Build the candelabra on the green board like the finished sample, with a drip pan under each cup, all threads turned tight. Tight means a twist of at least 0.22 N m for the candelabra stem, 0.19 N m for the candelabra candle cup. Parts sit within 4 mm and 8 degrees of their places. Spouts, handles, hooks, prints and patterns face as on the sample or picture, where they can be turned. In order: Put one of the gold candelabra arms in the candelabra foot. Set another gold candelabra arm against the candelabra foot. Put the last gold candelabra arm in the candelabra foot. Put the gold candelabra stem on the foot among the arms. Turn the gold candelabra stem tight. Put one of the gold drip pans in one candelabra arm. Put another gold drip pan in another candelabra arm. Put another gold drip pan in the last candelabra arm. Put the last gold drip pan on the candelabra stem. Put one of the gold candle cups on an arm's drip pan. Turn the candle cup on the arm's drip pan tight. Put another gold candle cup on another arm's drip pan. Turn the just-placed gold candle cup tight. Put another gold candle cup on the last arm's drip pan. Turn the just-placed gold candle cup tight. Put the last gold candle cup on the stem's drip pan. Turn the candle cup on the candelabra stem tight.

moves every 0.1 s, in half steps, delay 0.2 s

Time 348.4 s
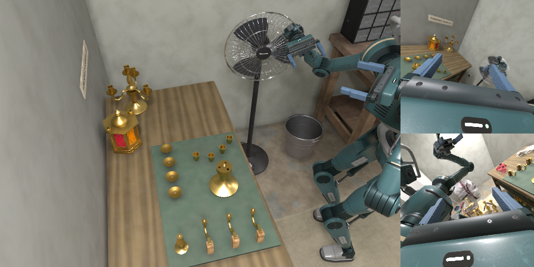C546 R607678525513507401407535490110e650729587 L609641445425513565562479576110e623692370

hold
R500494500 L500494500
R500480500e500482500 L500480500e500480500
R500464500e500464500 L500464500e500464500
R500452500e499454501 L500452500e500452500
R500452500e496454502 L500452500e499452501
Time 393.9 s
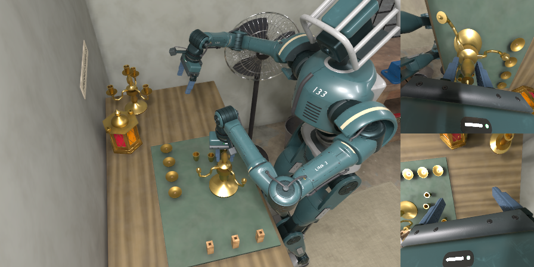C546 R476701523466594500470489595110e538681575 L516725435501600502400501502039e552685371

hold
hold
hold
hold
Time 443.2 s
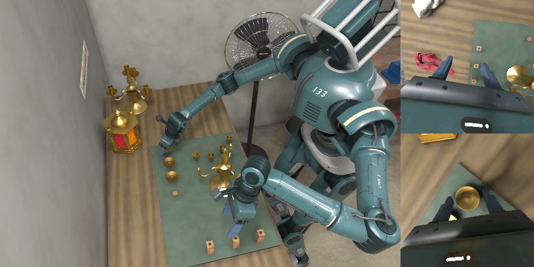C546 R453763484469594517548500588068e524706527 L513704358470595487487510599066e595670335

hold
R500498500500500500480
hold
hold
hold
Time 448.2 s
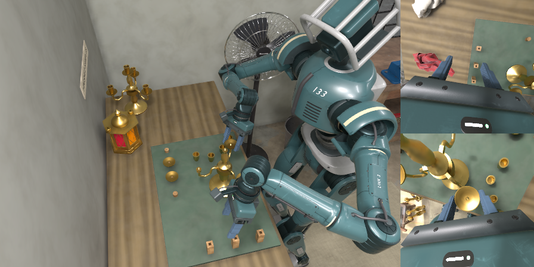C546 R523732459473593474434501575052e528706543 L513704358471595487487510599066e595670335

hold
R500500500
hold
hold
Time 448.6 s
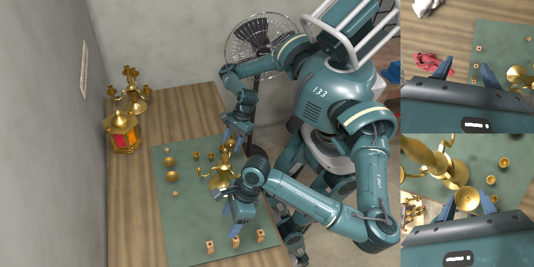C546 R523732459473593474434501575052e528706543 L513704358471595487487510599066e595670335

hold
R500500500500500500514
hold
hold
hold
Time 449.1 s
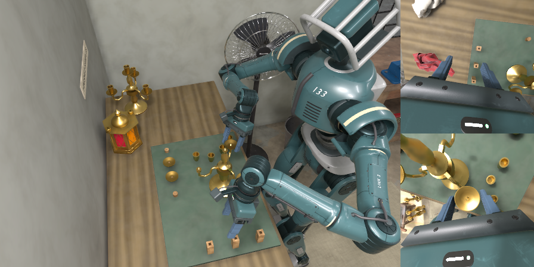C546 R523732459473593475434501575066e528706543 L513704358471595487487510599066e595670335

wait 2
R500480500
R497460500500498500500
R482452502500496500500
R463460504500494500500
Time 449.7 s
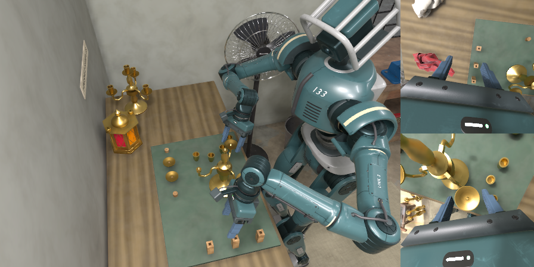C546 R522729459473593474434501575066e527704542 L513704358470595487487510599066e595670335

R439484506501494499500
R421508508501492499500
R408526510501490501500
R406538510501490501500
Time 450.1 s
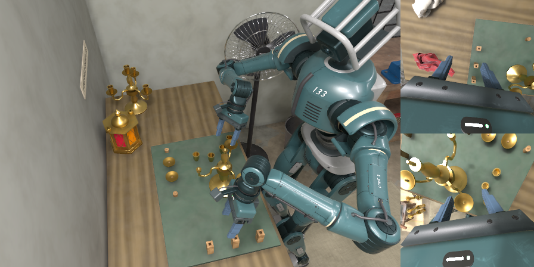C546 R513724460475593474430501572066e525700545 L513704358470595487487510599066e595670335

R406544510500490500500
R407544509500490500500
R407546509501490501500
R407546509500488503500
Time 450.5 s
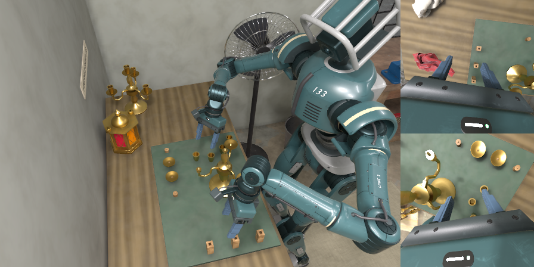C546 R495730462477593472426501567066e526700547 L513704358470595487487510599066e595670335

R407546509500488503500
R408548508501490501500
R415552503501490501500
R425554501500490503500
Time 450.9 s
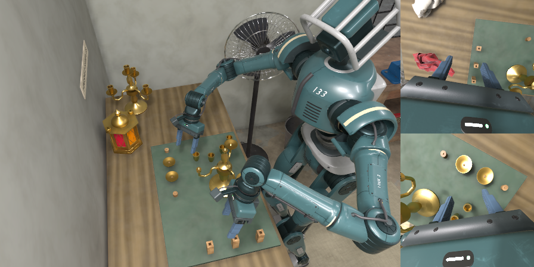C546 R472741464479593471420501560066e524700541 L513704358470595487487510599066e595670335

R449546496
R470536494500496500500
R488520495
R497508497
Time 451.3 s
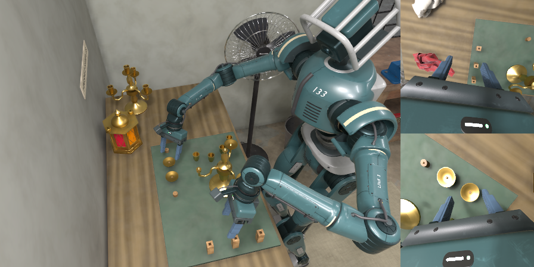C546 R459751464481593469417501555066e523700534 L513704358471595487487510599066e595670335

hold
hold
R501512499
R503526497
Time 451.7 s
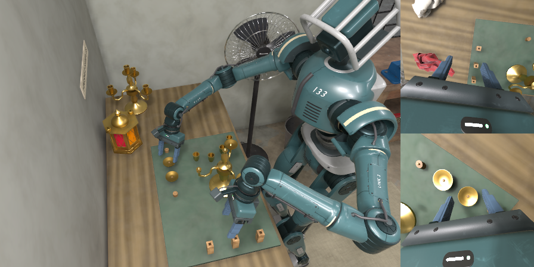C546 R458753464481593469416501554066e522701532 L513704358470595487487510599066e595670335

R503536497
R500538500
R499530501
R500522500
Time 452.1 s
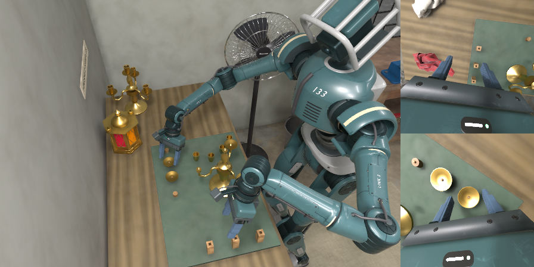C546 R458758463481593469416501554066e523703531 L513704358470595487487510599066e595670335

hold
R500504500
hold
R500500500500500500482
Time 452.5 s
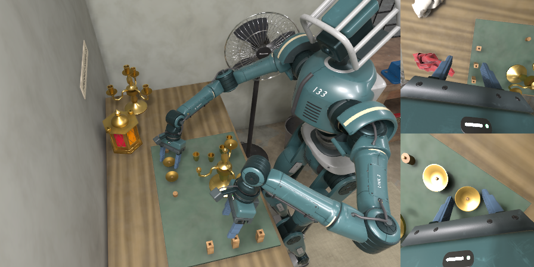C546 R458763463481593469416501554066e524704530 L513704358470595487487510599066e595670335

hold
hold
hold
hold
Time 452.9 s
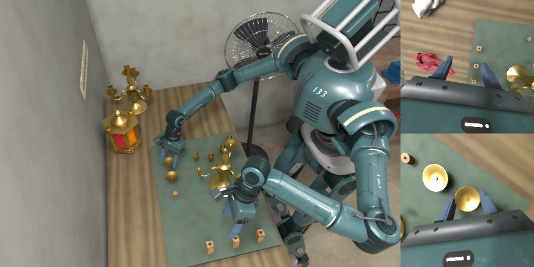C546 R458763463481593469416501554052e524704530 L513704358470595487487510599066e595670335

hold
R500480500
R504462498
R519446488500506500500
R537438475500512500500
R552430464501514499500
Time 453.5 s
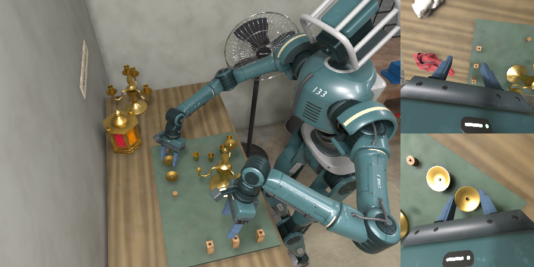C546 R459758463481593469416501555052e523702532 L513704358471595487487510599066e595670335

R559428460501516499500
R564428458500518497500
R565430457500518497500
R563430455500516497500
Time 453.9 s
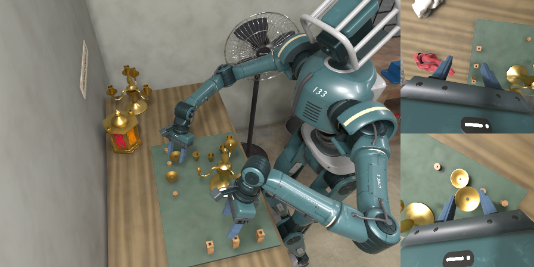C546 R468744456478593472422500563052e522700533 L513704358471595487487510599066e595670335

R561436458501514499500
R547450467500512500500
R530468479499508499500
R515484490499504499500
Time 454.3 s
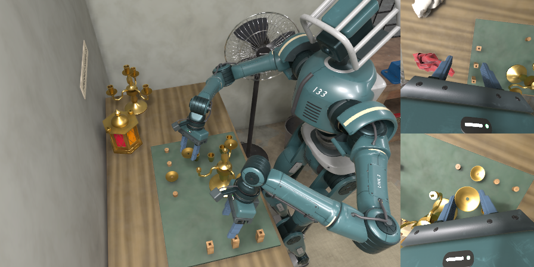C546 R484728446475594476431501573052e520696528 L513704358471595487487510599066e595670335

R506494497
hold
hold
R504502481
